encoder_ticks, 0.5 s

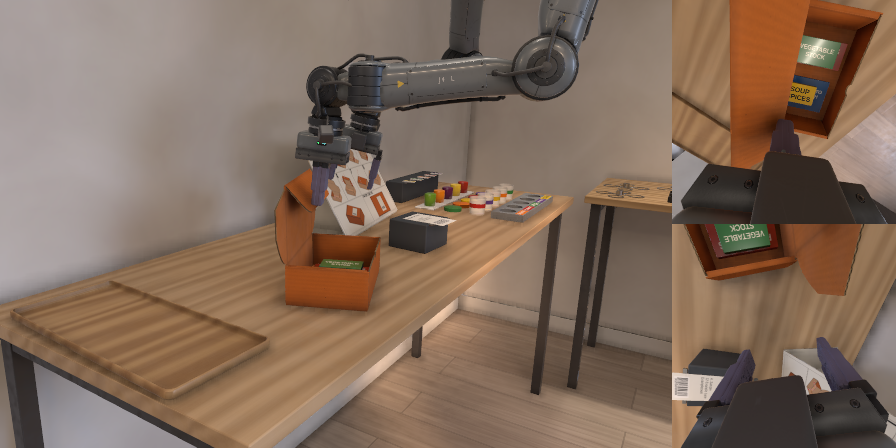R joints -17 25 -20 111 -30 -75 -10, 314 -220 187, 19 -7 -98, 91 -36 21, 86. L joints 7 -1 -27 83 -16 -84 -68, 440 39 195, 10 -4 -99, -93 36 -10, 0. Torso joints 774. Base. Camera 621 1049 402, -20 -95 -24, -98 21 2
1849,2337,1825,3311,1704,1194,1934,86,2129,2037,1740,2995,1869,1093,1270,0,774,0,0,2048

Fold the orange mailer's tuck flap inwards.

1849,2336,1826,3311,1703,1194,1934,86,2074,2045,1756,3112,1854,1027,1270,0,774,0,0,2048
